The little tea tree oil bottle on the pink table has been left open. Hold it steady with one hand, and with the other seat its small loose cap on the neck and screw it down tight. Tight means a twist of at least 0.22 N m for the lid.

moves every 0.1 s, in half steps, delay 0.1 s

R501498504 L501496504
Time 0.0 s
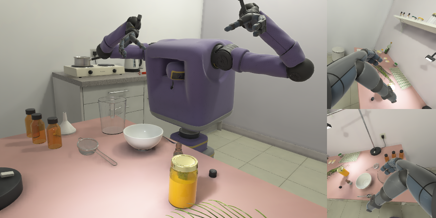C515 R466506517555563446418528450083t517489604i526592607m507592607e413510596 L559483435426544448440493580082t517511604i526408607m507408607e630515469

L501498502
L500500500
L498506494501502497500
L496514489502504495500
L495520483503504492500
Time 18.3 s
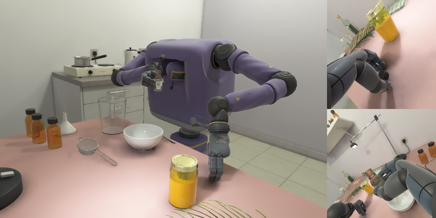C515 R493534468553526419416500445024t517519605i526559606m507559606e440545567 L542588401500600499502501600039t517487605i526433606m507433606e610528457

Lt500495500i500505500m500505500
hold
hold
Lt500496500i500505500m500505500
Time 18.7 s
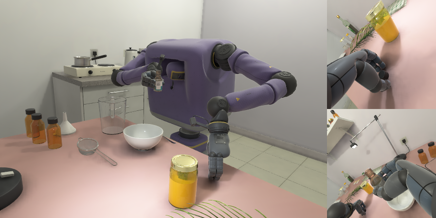C515 R493534468553526419416500445024t517519605i526559606m507559606e440545567 L542588401500600499502501600032t517484605i526436606m507436606e610528457

hold
Lt500497500i500504500m500504500
Lt500497500i500504500m500504500
Lt500497500i500504500m500504500
Lt500496500i500504500m500504500
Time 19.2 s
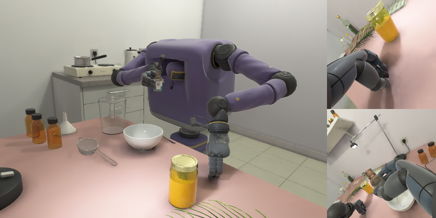C515 R493534468553526419416500445024t517519605i526559606m507559606e440545567 L542588401500600499502501600021t517479605i526443606m507443606e610528457

Lt500496500i500504500m500504500
Lt500501500i500505500m500499500
Li500505500
Li500505500
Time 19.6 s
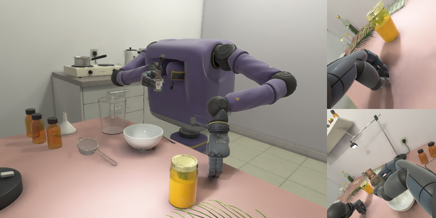C515 R493534468553526419416500445024t517519605i526559606m507559606e440545567 L542588401500600499502501600019t517479606i526445607m507445607e610528457

Rt503536485i500474487m500485494
Li500505500
Lt500493499i500504499m500502499
Lt501484496i500510496m500505498
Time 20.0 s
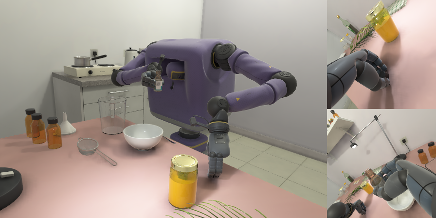C515 R493534468553526419416500445024t517519605i526559606m507559606e440545567 L542588401500600499502501600019t517481606i526446607m507446607e610528457

Lt501481495i500512495m500507498
Lt501480494i500513494m500507497
Lt501478493i500515493m500509497
Lt501475491i500517491m500510496
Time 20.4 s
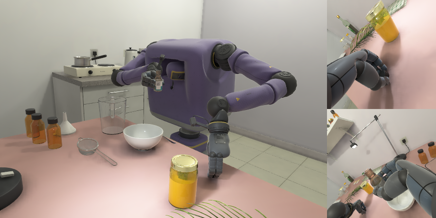C515 R493534468553526419416500445024t517519605i526559606m507559606e440545567 L542588401500600499502501600014t518477605i526447606m507447606e610528457

hold
Lm500509496
L501494502
R501496504501500504500 L500476504
R500496504504500505500 L497454508500496500500
R500494504507500506500 L492432512500492500500
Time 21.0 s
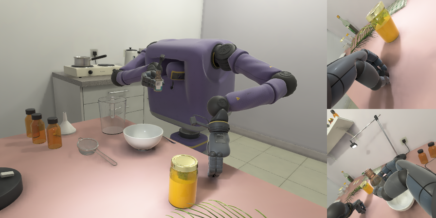C515 R493534468553527419416499445024t517519605i526559606m507559606e440545567 L542586401500600499502501600014t518477605i526447606m507447606e610528457

R498494505507500508500 L488418518500488500500
R498494505510500509500 L480408532500484500500
R498496505511500511500 L472408543500480500500
R498494505511500511500 L467412552500478500500t500474490i500518491m500510496e460496481
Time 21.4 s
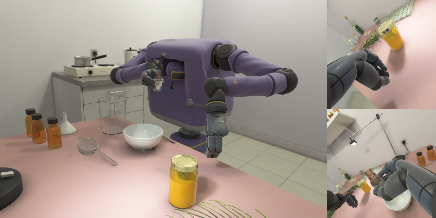C515 R493534469551534421416498445024t517519605i526559606m507559606e439541566 L539570405500600499494501600014t518477605i526447606m507447606e609525456

R500494504511500511500 L463416558501478502500t501470487i500520489m500511495
R500494504510500509500e496472489 L462416561500478500500t501467485i500522488m500512495
R498494505510500509500 L462422561500480500500t502466484i500523487m500513494e434496479
R498494505507500508500 L468436549500484500500e447464480
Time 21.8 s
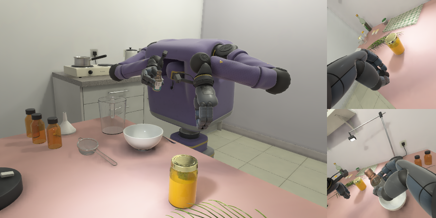C515 R493534469548544424417496445024t517519605i526559606m507559606e438536563 L531553417499600500478500597013t518476605i526447606m507447606e600525452

R500496504507500506500 L478452537500488500500t501469486i500521488m500512495e465436484
R501496504506500504500 L484460530500490500500t499475490i500517491m500509496e476426488
R500494504504500505500 L483462528500490500500t499476491i500517492e477426492
R500494504505500507500 L480456532500488500500e468422496
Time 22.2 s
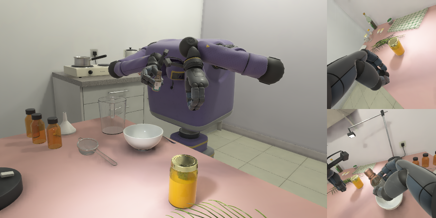C515 R492534469546551427417495445024t517519605i526559606m507559606e438532562 L525542425499600500468500595013t518476605i526447606m507447606e592513448

R500496504507500506500 L478450537500488500500e468418500
R500496504507500506500 L477444539500488500500e463414504
R500496504507500508500 L473438545500484500500e456408513
R500494504507500508500 L468428554500480500500e444398522
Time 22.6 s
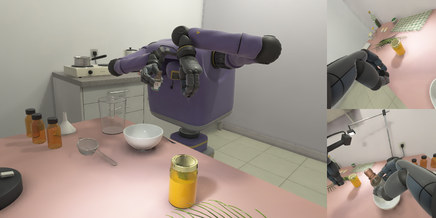C515 R492533470544556430417494444024t517519605i526559606m507559606e438529561 L520532432499600500459499591013t518477605i526447606m507447606e586496448

R497496503509500507500 L460424561500478500500e437398532
R498492505507500508500 L458424567500478500500e435402541
R500496504505500507500 L456442574500480500500e431414547
R499496503504500505500 L453462575500482500500e429422554
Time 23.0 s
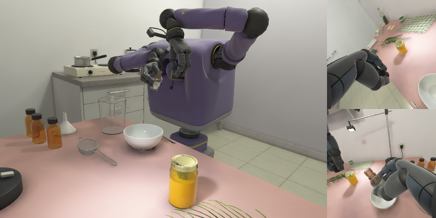C515 R492533470540563433418493444024t517519605i526559606m507559606e438526560 L512517445498600500446499584013t518477605i526447606m507447606e573474455

L454484572500482500500e430434556
R501496504 L457498565500484500500e436448556
L466504550500488500500e448462549
L476504538500492500500e461478533
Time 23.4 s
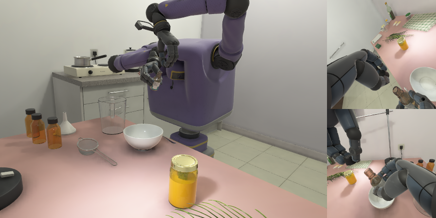C515 R492533470539565434418492444024t517519605i526559606m507559606e438525559 L501513459498600500435499576013t518477605i526447606m507447606e560459467

L488500524501494502500e478492515
hold
L501498502500500500500
hold
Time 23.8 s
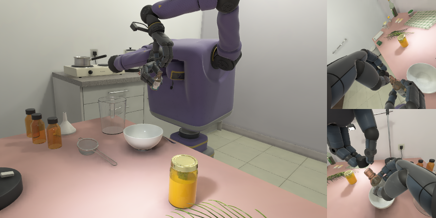C515 R492533470539565434418492444024t517519605i526559606m507559606e438525559 L498514465498600500431498573013t518477605i526447606m507447606e555456471

Lt498476491
hold
hold
L503498503
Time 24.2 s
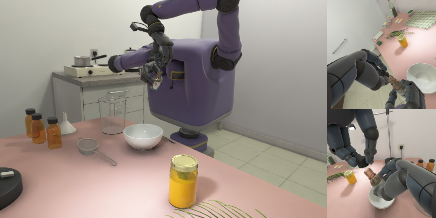C515 R492533470539565434418492444024t517519605i526559606m507559606e438525559 L498514465498600500432499573014t517477605i526447606m507447606e555456471

hold
L501498502
hold
hold
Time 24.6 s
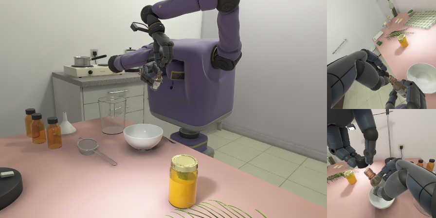C515 R492533470539565434418492444024t517519605i526559606m507559606e438525559 L498514464498600500432499573014t517477605i526447606m507447606e555456471

hold
L498502505
L496506506
L493506505
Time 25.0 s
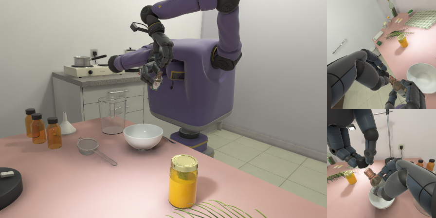C515 R492533470539565434418492444024t517519605i526559606m507559606e438525559 L498514465498600500432499573014t517477605i526447606m507447606e554456471

L495506504
L498508505
L501506504
L504504499
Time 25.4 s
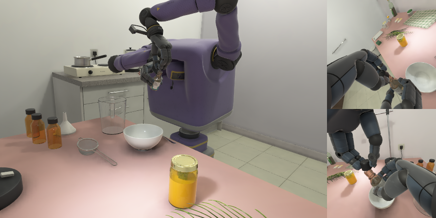C515 R492533470539565434418492444024t517519605i526559606m507559606e438525559 L497516465498600500432499573014t517477605i526447606m507447606e553457471

L507504495
R501498502 L507504497
R501500502490500491500 L503502501
R503504501478500478500 L499502507
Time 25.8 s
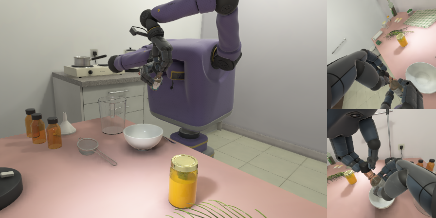C515 R492533470539565434418492444024t517519605i526559606m507559606e438525559 L497518464498600500432499573014t517477605i526447606m507447606e554458470

R501504502475500476500 L494502511
R500502500476500477500 L494502511
R502502499477500479500e502544521 L493502509
R504502500477502479500 L495504509
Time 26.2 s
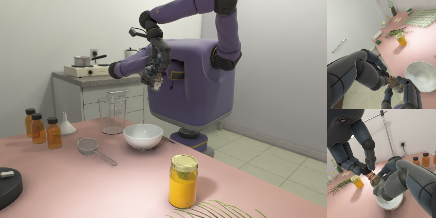C515 R492534469548547425417496444024t517519605i526559606m507559606e438535563 L496519465498600500432499573014t517477605i526447606m507447606e552458471

R504502500477500479500 L495504509
R503502501483500485500 L499502507
L500500504t499474490i500518491
Lt498476491i500517492
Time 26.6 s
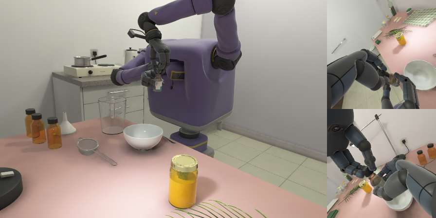C515 R493535469552528420416499445024t517519605i526559606m507559606e440545567 L495520466498600500432499573014t517477605i526447606m507447606e551458471

hold
L501498502500502500500
R501496502 L501498502500530500500
L501498502499566498500
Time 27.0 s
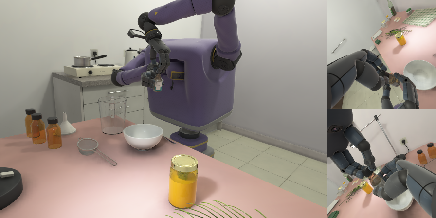C515 R493535469552527419416499445024t517519605i526559606m507559606e440545567 L495520466498600500432499573014t517477605i526447606m507447606e550458471

L501498504499592498500e556502478
Re496492500 L501500504500604500500
L501500504500610500500i500517491
L500500504499612498500t499472489i500519490m500510496e589536458
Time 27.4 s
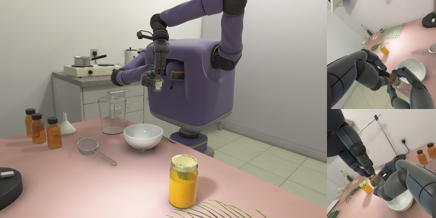C515 R493535469552527419416499445024t517519605i526559606m507559606e440544567 L495520467498600500486499599014t517477605i526447606m507447606e562459466

L500500504499606498500t500469486i500521488m500512495
L500500506499604498500t501466484i500523486m500513494
L502500506499598498500e572556471
L501500504499590498500
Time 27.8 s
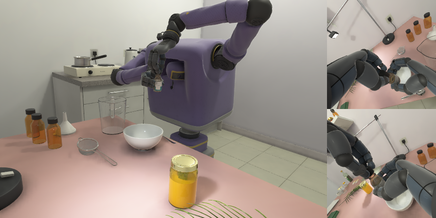C515 R493535469552527419416499445024t517519605i526559606m507559606e439544567 L495520467498600500562501579013t517476605i526447606m507447606e581469458

L500500504500584500500i500523487
L500500506500580500500
Rt505536485 L500500506499576498500
L500500506499576498500
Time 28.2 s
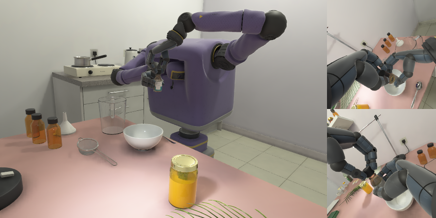C515 R493535469552527419416499445024t516519605i526559606m507559606e439544567 L495520467497600500596503527013t517476605i526448606m507447606e591479454

L500500504499578498500e485556478
L500500504499582498500e464568474
L500500504499586498500e451566474
L502498506499590498500
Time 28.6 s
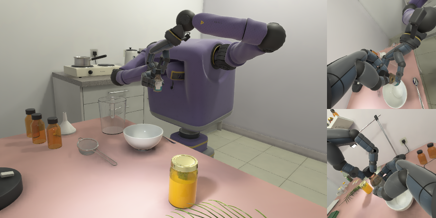C515 R493535469552527419416499445024t517519605i526559606m507559606e439544567 L495520467497600500595502470013t517476605i526448606m507448606e589490450

L502500506499596498500
L500498504499604498500
L500498504499610498500
L500498504499614498500e399500510
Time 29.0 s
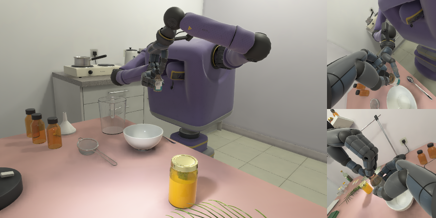C515 R493535469552527419416499445024t517519605i526559606m507559606e439544567 L495520467497600500554502416013t517476605i526448606m507448606e575497447

L501498504497610497500
L501496504497594499500
L499498503497576499500e437488519
L501498502497568499500e452462521
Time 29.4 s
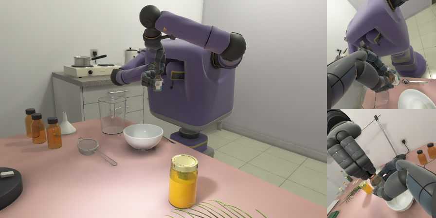C515 R493534469552527419416499445024t517519605i526559606m507559606e440544567 L495520467497600501479500402013t517476605i526448606m507448606e556497450

Re500500500 L501498504497566497500e464430529
L501496504499566498500e468412539
R501496504 L501496502499566498500e467414546
L503498501499562498500e470430544
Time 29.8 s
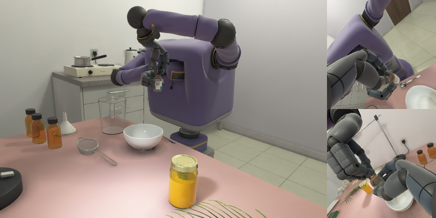C515 R493534469552527419416499446024t518519606i526559606m507559606e440544567 L495520467498600501435499424013t519476605i526448606m507448606e549484456

L503500501500556500500e474448538
L501500502500542500500t496466484m500512495e483470526
L501498502500526500500
R501496504500498500500 L501498502500516500500e490494508
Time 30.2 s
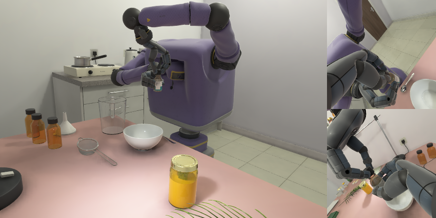C515 R493535469552527419416499446024t518518606i526558606m507558606e440544567 L495521467498600501411499454012t522475605i526448606m507448606e545472464

L501500502500512500500t493467484
L501498502498510501500
L501498502498510501500
L501498502500508500500
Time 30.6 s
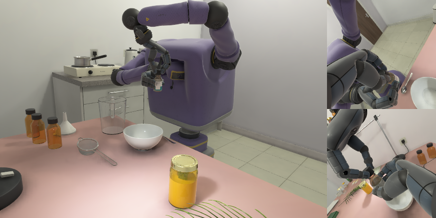C515 R493535469552527419416500446024t518518606i526558606m507558606e440544567 L495521467498600501407499463012t522476605i526447606m507447606e544470465

hold
Lt492467484
hold
Rt502536486i500477489m500487495
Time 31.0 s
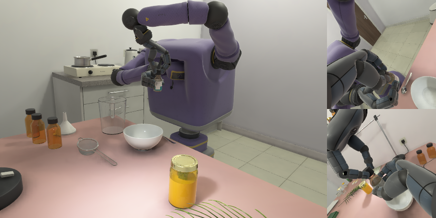C515 R493535469552527419416500446024t518518606i526558606m507558606e440544567 L495521467498600501406499465012t521476605i526447606m507447606e544471465

Rt501518496i500488496m500493498
Rt500499500i500501500m500501500
Rt500498500i500503500m500503500
Rt500497499i500505500m500505500 L501498504498502501500t492467484
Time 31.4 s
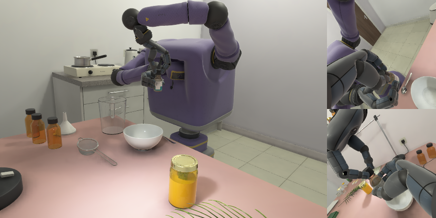C515 R493535469552527419416500446027t518516606i526558606m507558606e440544567 L495521467498600501406499465013t520476605i526447606m507447606e544471465

Rt499490499i500512500m500511500 Le494494507
Rt499489499i500516500m500512500 Lt496470486i500522487m500511495
Rt499493500i500512500 Lt498472487i500521488
Rt499498500i500504500 Lt501471488i500522488m500512495
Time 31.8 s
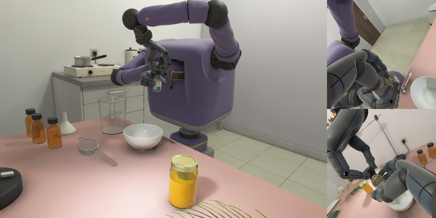C515 R493534469553527419416500445045t518509605i526569606m507569606e440544567 L495521467498600500406498466014t511476605i526447606m507447607e544469465

Lt504470487
hold
R495494509 L505502491500492500500t506468487
R489490520 L510512477500480500500t506467486i500523487m500513494
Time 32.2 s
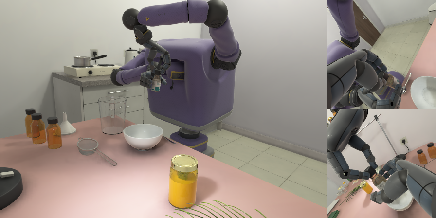C515 R493535469553527419416499445051t517507605i526573606m507573606e440544567 L495521467498600500406498466014t509477604i526447606m507447606e544469465

R480488532 L517522457500466500500t507467486
R474486543e468494532 L525530438500454500500t506466485
R474482547e465490536 L529538426498444501500
R475482545e468492534 L533542420498438501500e529550465
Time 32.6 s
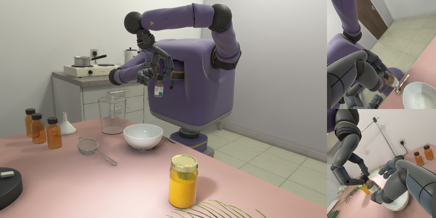C515 R489533475552527419416500445051t517507605i526573606m507573606e435544571 L499526457498600500417499445014t511477605i526447606m507447606e548474461

R480486536e474496528 L534544418500436500500t506466485
R486490525e482496520 L532546414498436501500e524562469
R493492516 L531546416498436501500
L534548418500434500500
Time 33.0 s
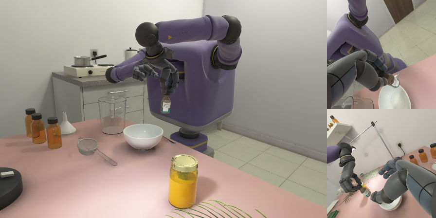C515 R485530482552527419416500445051t517507605i526573606m507573606e430542577 L506536439499600499451499413014t513477605i526447606m507447606e555485454

L530556423498436501500
L525566434498436501500t505466484i500524486
L520574449498438501500
L516578464500444500500e512562491
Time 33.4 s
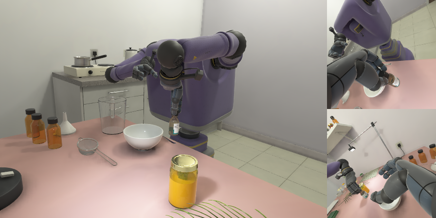C515 R484530483552527419416500445051t517507605i526573606m507573606e429542578 L512549421499600499498499400014t514477605i526447606m507447606e558497450

L510572481500456500500e514558492
R500498504 L505564491498468501500
L502546499498480501500
L501528504500490500500
